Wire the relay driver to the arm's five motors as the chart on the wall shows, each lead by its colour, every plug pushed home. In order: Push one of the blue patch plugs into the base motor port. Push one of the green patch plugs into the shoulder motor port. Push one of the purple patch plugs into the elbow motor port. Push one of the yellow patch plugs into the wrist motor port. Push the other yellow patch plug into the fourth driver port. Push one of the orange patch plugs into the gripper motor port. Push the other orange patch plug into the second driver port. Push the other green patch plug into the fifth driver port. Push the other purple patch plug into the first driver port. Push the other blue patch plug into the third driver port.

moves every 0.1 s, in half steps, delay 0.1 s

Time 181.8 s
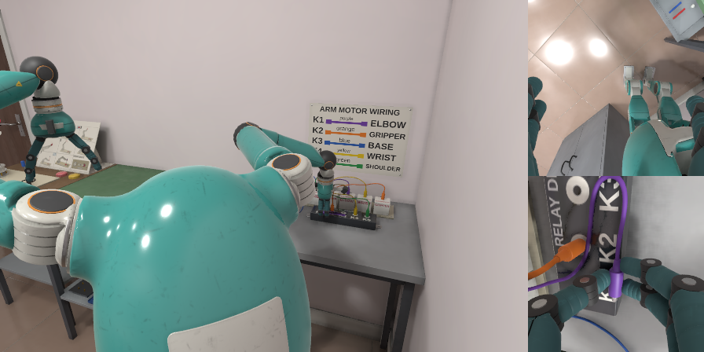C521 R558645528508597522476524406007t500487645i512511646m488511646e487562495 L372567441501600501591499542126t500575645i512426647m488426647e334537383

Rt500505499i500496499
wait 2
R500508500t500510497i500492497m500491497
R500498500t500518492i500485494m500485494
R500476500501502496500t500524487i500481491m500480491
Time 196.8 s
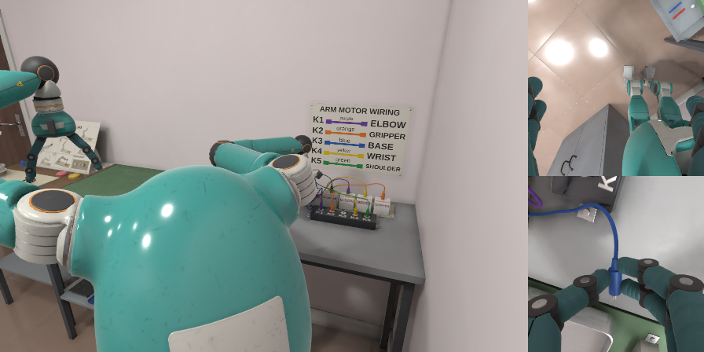C521 R538633530501599514495514401006t500487645i512509646m488511647e472573488 L372567441500600501591499542126t500575645i512426647m488426647e334537383

R596482487512530497500t500508497i500495498m500493497
R580492491510528498500t500509497i500494498m500492497
R556500494506524499500t500510496
R528502497i500493497m500491497
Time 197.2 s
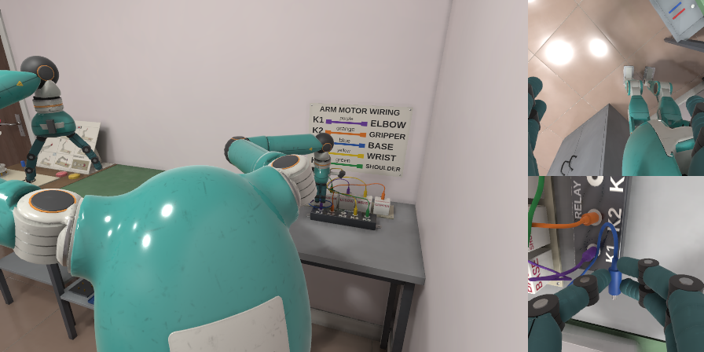C521 R557630527507598521475522406006t500487646i512509646m488510647e482573493 L372567441500600501591499542126t500575645i512426647m488426647e334537383

hold
R500502500500500498500
hold
R500504500
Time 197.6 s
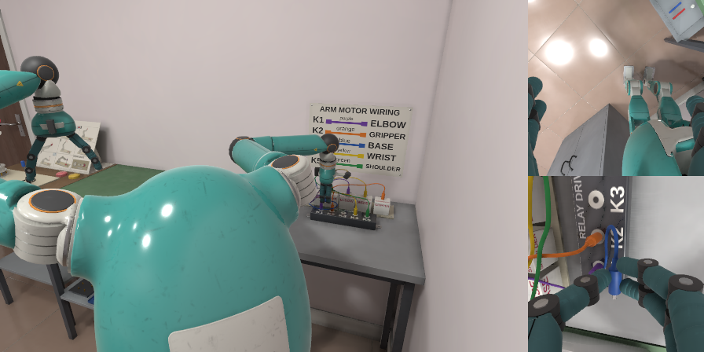C521 R559630527508597521472523407005t500487645i512509646m488510647e482573494 L372567441500600501591499542126t500575645i512426647m488426647e334537383

R498518500
R498538500500498500500
R498548500500496500500
R499548502
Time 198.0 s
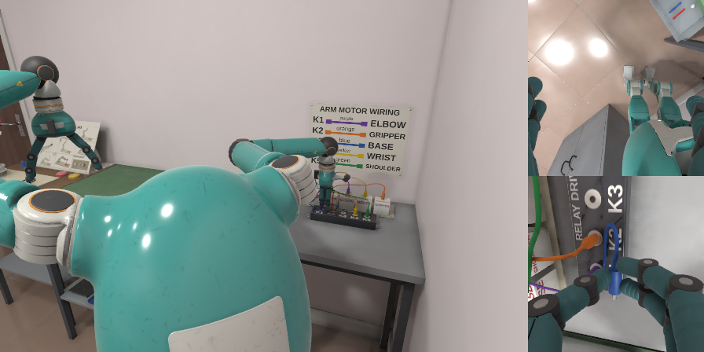C521 R559636527508597521472523407005t500487645i512509646m488510647e482577493 L372567441500600501591499542126t500575645i512426647m488426647e334537383

R498540500
R500528500
R500520500t500506498i500496499m500494498
R500516500e500502500
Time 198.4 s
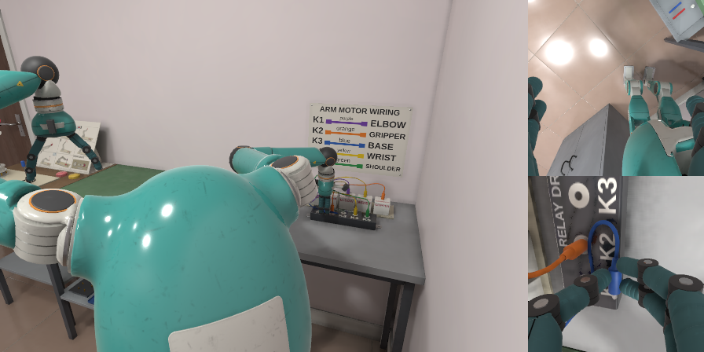C521 R559643528508597521473523406005t500487645i512509646m488510647e483581493 L372567441500600501591499542126t500575645i512426647m488426647e334537383

hold
hold
Rt500508497i500495498m500493497
hold
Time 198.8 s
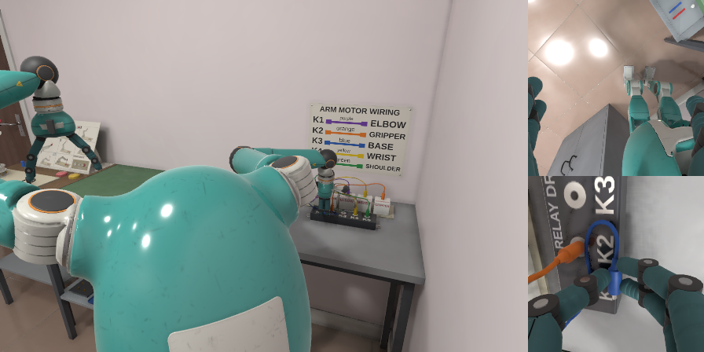C521 R559644528508597522473523406006t500487646i512509646m488510647e483581493 L372567441500600501591499542126t500575645i512426647m488426647e334537383

Rt500510496i500493498m500492497
Rm500491497
R500506500t500511495i500492497m500491496
R500510502t500512495m500490496
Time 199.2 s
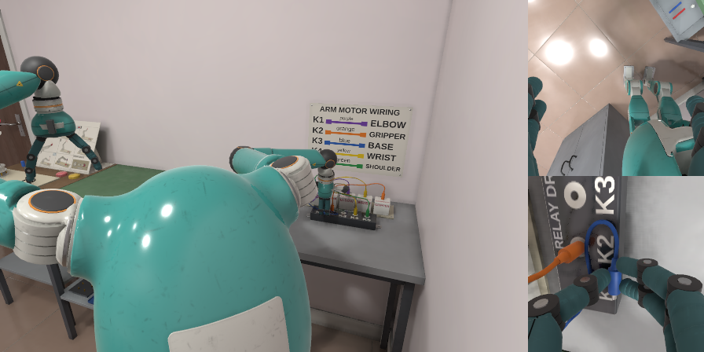C521 R559644528508597522473523406005t500487646i512508647m488510647e483581493 L372567441500600501591499542126t500575645i512426647m488426647e334537383

R500514502t500510496i500493497m500492497
R500518502t500509497i500495498m500493498
R501522504t500508497m500494498
Rt500508497i500496498
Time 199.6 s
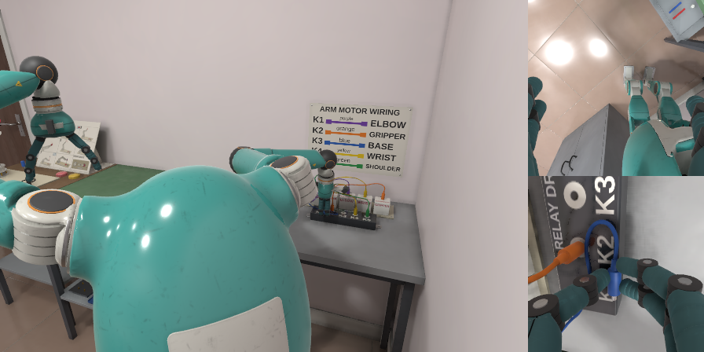C521 R559645528508597522473523407006t500486646i512508646m488510646e483581493 L372567440501600502591499542126t500575645i512426647m488426647e334537383

Rt500507498i500496499
Rm500495499
hold
Rt500507498i500496499
R500516500t500506498i500496499
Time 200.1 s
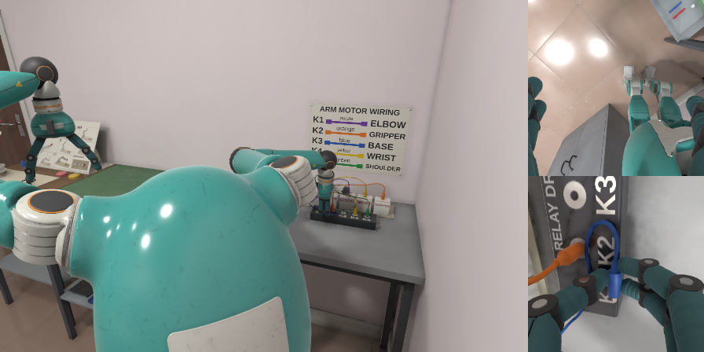C521 R559645528508597522473524407007t500486645i512509646m488511647e483581493 L372567441501600501591499542126t500575645i512426647m488426647e334537383

R500514500t500508497i500494498m500493497
R500508500t500516493i500488495m500487494
R500500500t500523489i500483492m500482492
Ri500483492m500482492
R500500500t500524488m500481491
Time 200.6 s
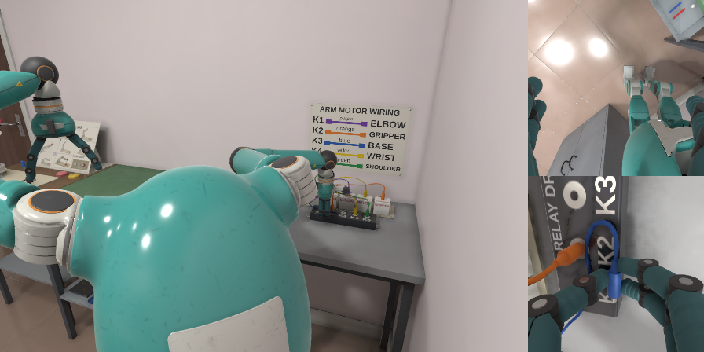C521 R559645528508597522473523406005t500487645i512509646m488510647e483581493 L372567441500600501591499542126t500575645i512426647m488426647e334537383

R500500500i500482492m500480491
Rt500524487i500481491
R500496500500498498500t500525487m500479490
R500470500501496496500
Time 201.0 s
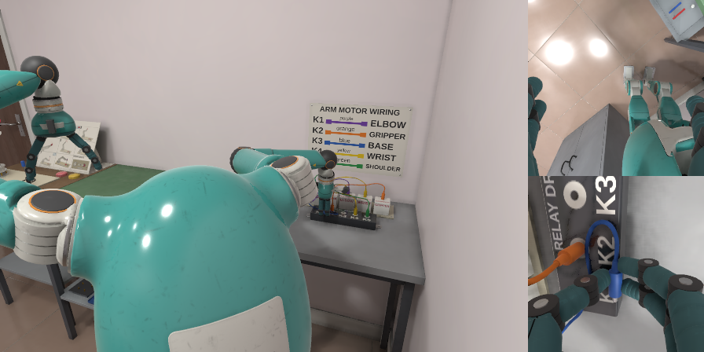C521 R559645528508597521473523406005t500487645i512509646m488510647e483581493 L372567441500600501591499542126t500575645i512426647m488426647e334537383

R500440500504494493500
R504418501510488483500
R507412504513480476500
R510420506514478474500
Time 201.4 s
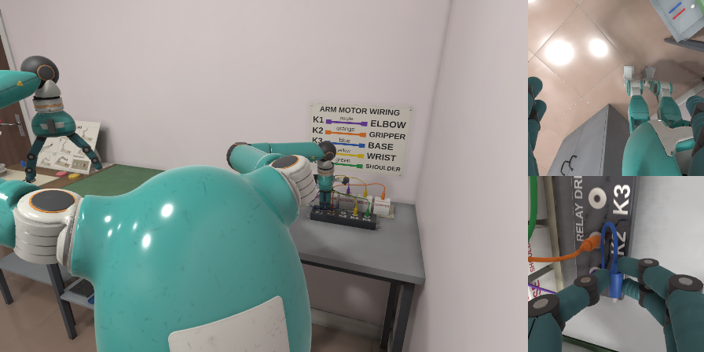C521 R559631528515595527483530406005t500487645i512509646m488510647e478575491 L372567441500600501591499542126t500575645i512426647m488426647e334537383

R514432507514478474500
R516446508516476473500
R519456510517476475500
R519464510517474477500
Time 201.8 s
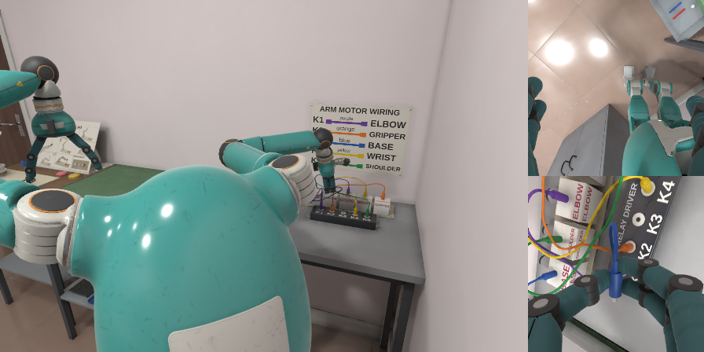C521 R563617530527587541506541409005t500488645i512509646m488510647e474575489 L372567441500600501591499542126t500575645i512426647m488426647e334537383

R518470508517474477500
R520474505519476477500
R518480506519476477500
R517484504520474479500
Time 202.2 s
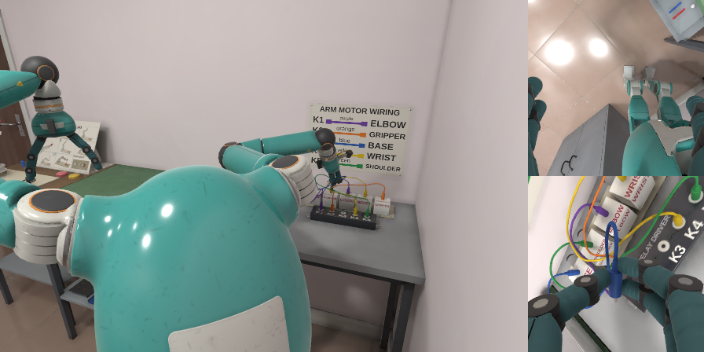C521 R567610532531576558530550419005t500488645i512509646m488510647e475579490 L372567441500600501591499542126t500575645i512426647m488426647e334537383

R517488502520474479500
R516490500520474479500
R516492498520474479500
R516494496522476480500
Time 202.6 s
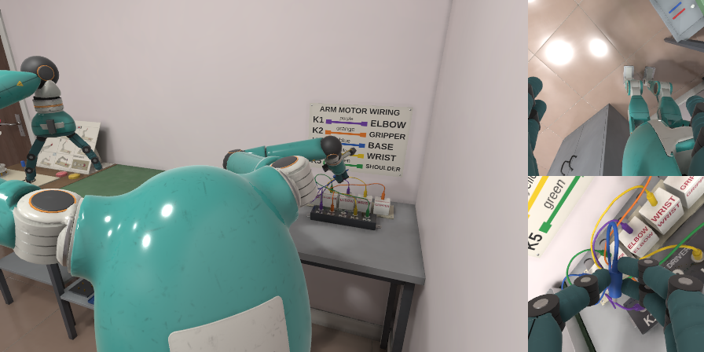C521 R570607533529561573553554434005t500488645i512509646m488510647e480586491 L372567441500600501591499542126t500575645i512426647m488426647e334537383

R514498497522476480500
R513500493521478478500
R512502491521478478500
R509506487523480476500
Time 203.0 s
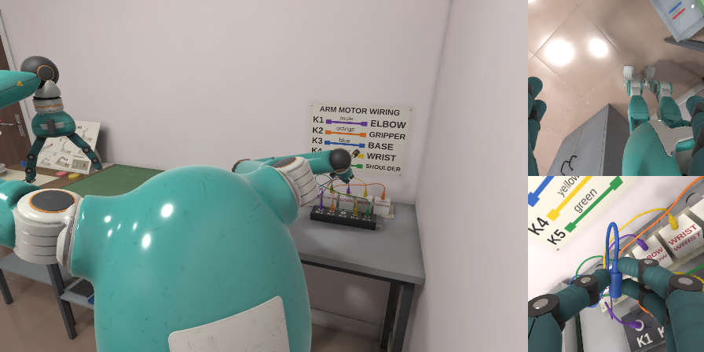C521 R573606532524545586571553453005t500488645i512509646m488510647e486595491 L372567441500600501591499542126t500575645i512426647m488426647e334537383

R509508485522482474500
R506514484522484474500
R504518483522488472500
R502526481519494469500
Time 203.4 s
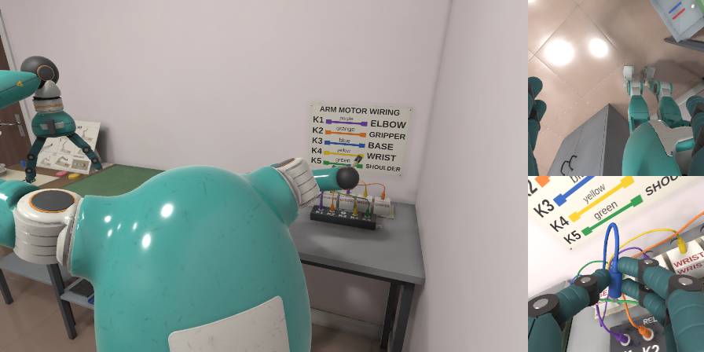C521 R574607530519528594584545469005t500488645i512509646m488510647e490603489 L372567441500600501591499542126t500575645i512426647m488426647e334537383

R501532479516498465500e488550468
R499542480514502464500e478546462
R498552482510506465500e469546456
R499562486506510464500e463544449
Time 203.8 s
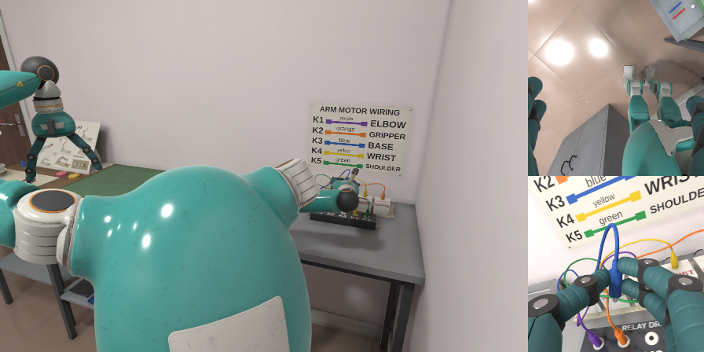C521 R574615525523509597594524476005t500488645i512509646m488510647e486616480 L372567441500600501591499542126t500575645i512426647m488426647e334537383

R500572490504512464500e463554435
R501582498502514465500e468560421
R503586505499514469500e479562421
R509558527500508482500e500536459
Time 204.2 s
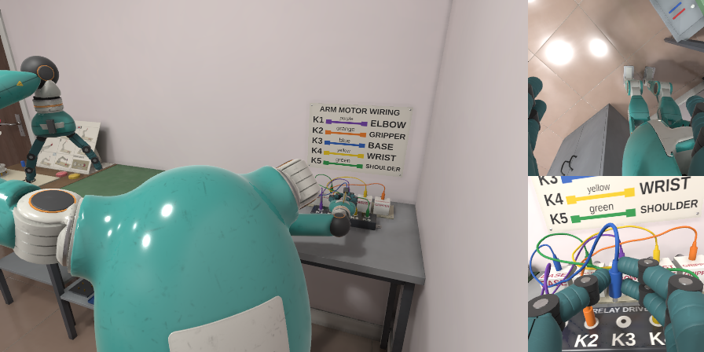C521 R575631524533500595595500467005t500488645i512509646m488510647e480629464 L372567441500600501591499542126t500575645i512426647m488426647e334537383

R514526542
R512504534
R505502513
hold
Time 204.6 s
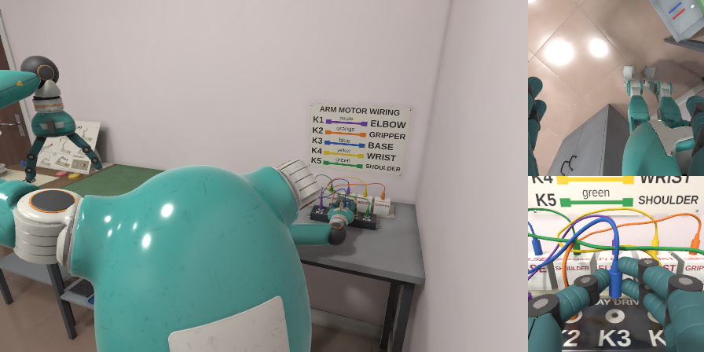C521 R577637530535498594594495465005t500488645i512509646m488510647e483630465 L372567441500600501591499542126t500575645i512426647m488426647e334537383

hold
hold
hold
R499508496498500500500
R497516495496500499500
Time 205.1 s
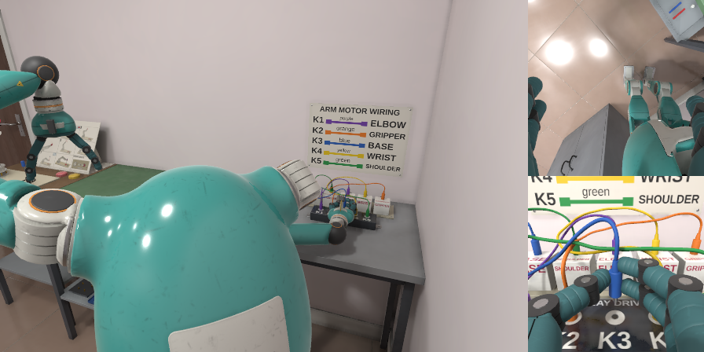C521 R577637530535498594594495465005t500488645i512509646m488510647e483630465 L372567441500600501591499542126t500575645i512426647m488426647e334537383

R497518497
R500516498
R502514500
R500514500
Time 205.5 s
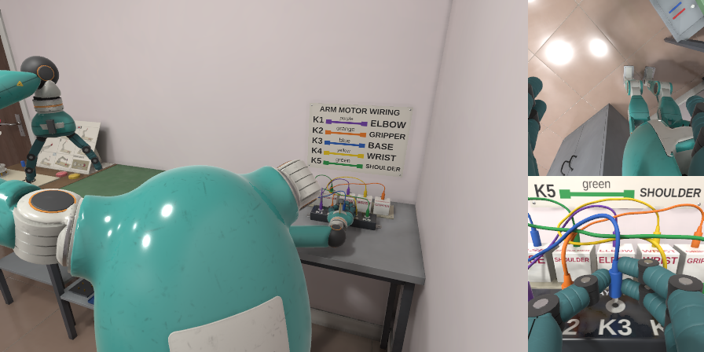C521 R577641529535500594594494466005t500488645i512509646m488510647e483631463 L372567441500600501591499542126t500575645i512426647m488426647e334537383

R500514500
R500518500
R500522500
R500526500
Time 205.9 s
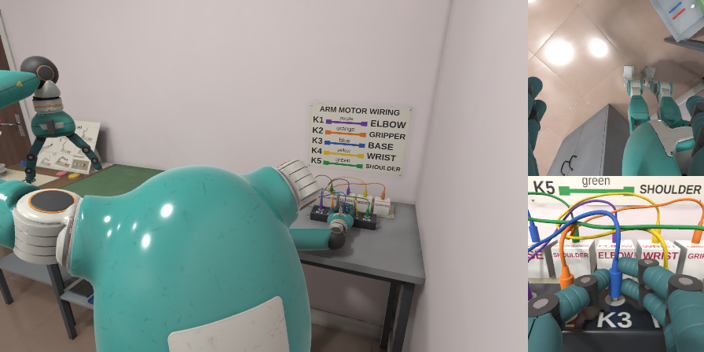C521 R577642529535499594594494465005t500488645i512509646m488510647e483632463 L372567441500600501591499542126t500575645i512426647m488426647e334537383

R500528500
R500528500
R500522498
hold
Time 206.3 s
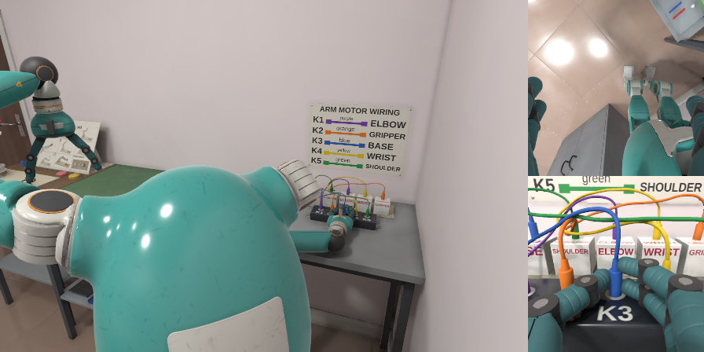C521 R576644529535498594594494465005t500488645i512509647m488510647e484633462 L372567441501600501591499542126t500575645i512426647m488426647e334537383

hold
R500512500t500521489i500484492m500482492e499496504
R500504500t500507495i500497496m500496496e498494507
R501502498t500490500i500513500m500512499
R499502494t500484500i500518500m500517499
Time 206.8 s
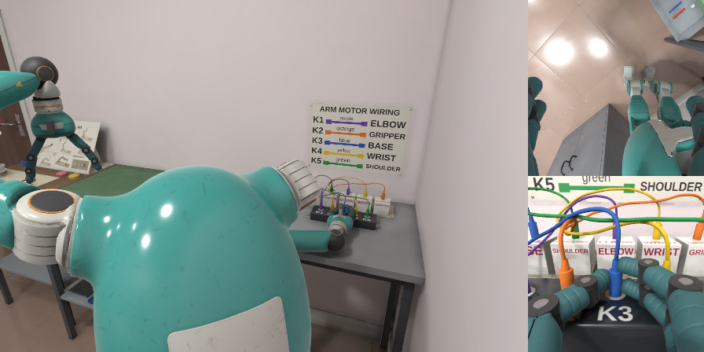C521 R576644530535499594594494465007t500487645i512510646m488512647e483632463 L372567441500600501591499542126t500575645i512426647m488426647e334538383

R491496473t500482501i500520501m500518500
R484486452498500500500t500489501i500511501m500516501
R485472440487500505500t500496500i500504500m500507500
R492458442476500512500m500500501e486488503
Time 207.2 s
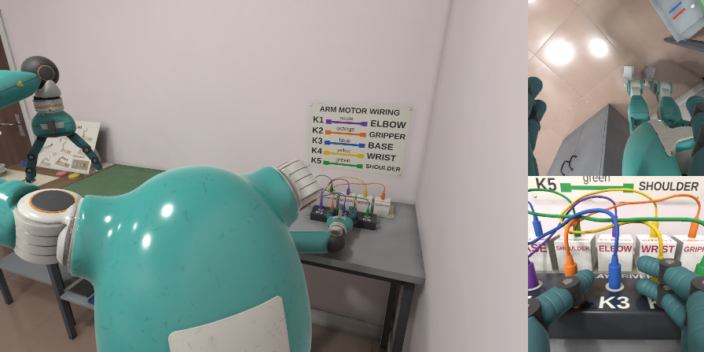C521 R574642522535502594594494466042t500470645i512529647m488530646e479632459 L372567441500600501591499542126t500575645i512426647m488426647e334537383

R499452455471500515500t500501500m500497500e502482524
R508454467467500516500e520482538
R513458476466500514500e534484547
R514458480467502516500
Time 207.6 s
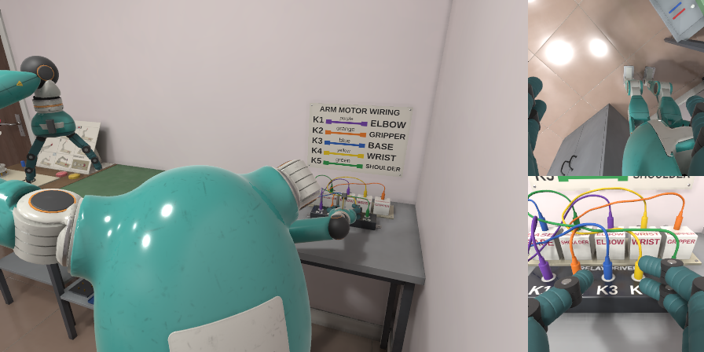C521 R575633513533526591594496467041t500471645i512528646m488529647e482628466 L372567441500600501591499542126t500575645i512426647m488426647e334537383

R514458480465502517500
R514456480465500517500
R514458480467500516500
R514458480467502516500
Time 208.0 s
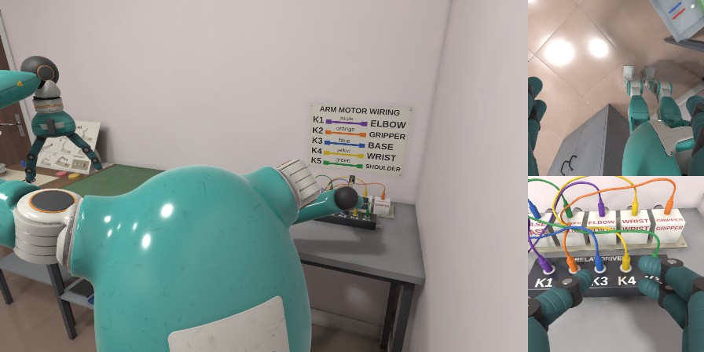C521 R578624509530552580594498466040t500471645i512528646m488529646e495624477 L372567441500600501591499542126t500575645i512426647m488426647e334537383

R512462483468502514500e562456551
R511464485472500513500e533396576
R505476488482500509500e506388568
R499490496491498504500e498436533
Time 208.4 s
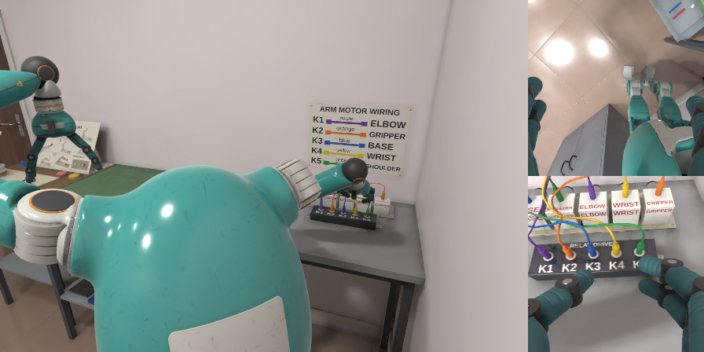C521 R580616505525570567594500466040t500471645i512528646m488529646e503607491 L372567441500600501591499542126t500575645i512426647m488426647e334537383

R500502498
hold
hold
hold
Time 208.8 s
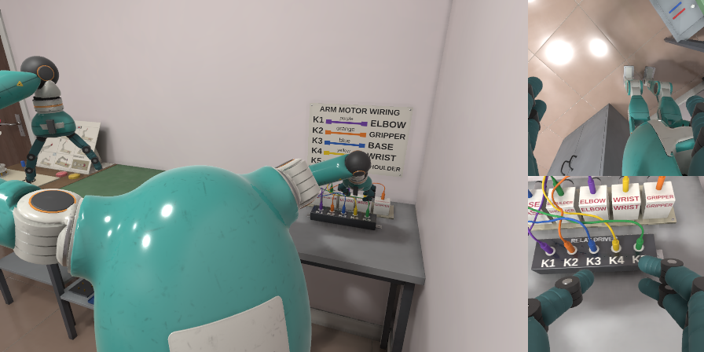C521 R580616504524572566594500466040t500471645i512528646m488529646e503605492 L372567441500600501591499542126t500575645i512426647m488426647e334537383

hold
hold
hold
hold
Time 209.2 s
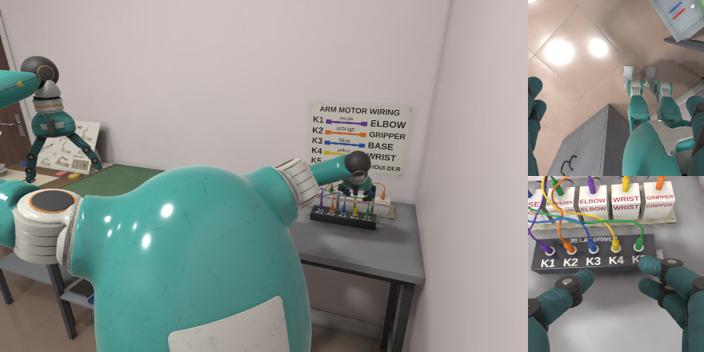C521 R580616504524572566594500466040t500471645i512528646m488529646e503605491 L372567441500600501591499542126t500575645i512426647m488426647e334537383

hold
hold
hold
hold
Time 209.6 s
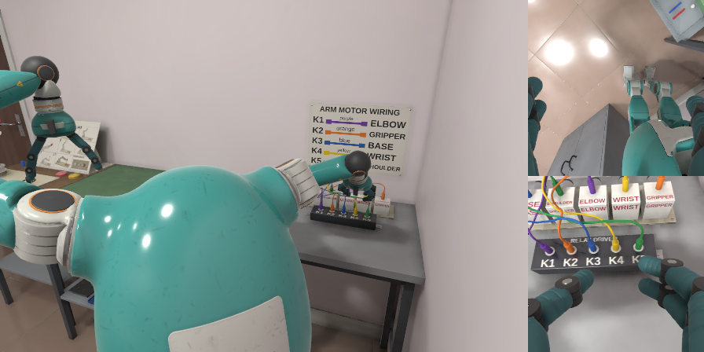C521 R580616504524572566594500466040t500471645i512528646m488529646e503605491 L372567441500600501591499542126t500575645i512426647m488426647e334537383

done
